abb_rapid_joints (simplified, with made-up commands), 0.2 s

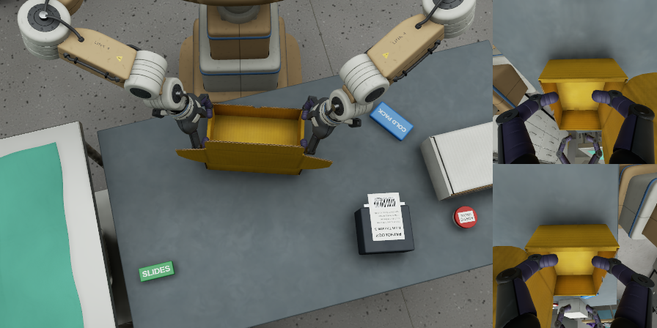R joints 97 21 -107 98 -55 6 -3, 405 -81 95, 4 34 -94, -99 15 2, 47, tips 0 -32 130, 0 32 130. L joints 103 27 -114 92 -55 20 -26, 419 150 106, -5 -31 -95, 100 -9 -3, 47, tips 0 32 130, 0 -31 130. Torso joints 518. Base. Camera 789 1 1280, -24 1 -97, 3 100 0
T_ROB_R: MoveAbsJ [97.4,21.4,-106.9,97.8,-54.9,6.1,-3.4], v10, fine, tool0;
T_ROB_R: g_MoveTo 47.5;
T_ROB_R: Set_thumb [0.0,-32.2,130.1];
T_ROB_R: Set_index [0.0,31.9,130.2];
T_ROB_L: MoveAbsJ [102.9,26.7,-113.8,92.0,-55.2,19.9,-25.8], v10, fine, tool0;
T_ROB_L: g_MoveTo 47.2;
T_ROB_L: Set_thumb [0.0,32.4,129.8];
T_ROB_L: Set_index [0.0,-31.4,130.4];
Set_torso [517.7];
Set_base [0.0,0.0,0.0];

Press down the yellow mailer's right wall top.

T_ROB_R: MoveAbsJ [96.7,18.4,-108.3,94.8,-55.2,6.4,-7.1], v80, fine, tool0;
T_ROB_R: g_MoveTo 47.0;
T_ROB_R: Set_thumb [0.0,-31.8,129.7];
T_ROB_R: Set_index [0.0,31.9,130.1];
T_ROB_L: MoveAbsJ [102.9,26.7,-113.7,92.1,-55.2,19.8,-25.8], v10, fine, tool0;
T_ROB_L: g_MoveTo 47.5;
T_ROB_L: Set_thumb [0.0,32.3,129.8];
T_ROB_L: Set_index [0.0,-31.8,130.8];
Set_base [0.1,0.1,0.0];
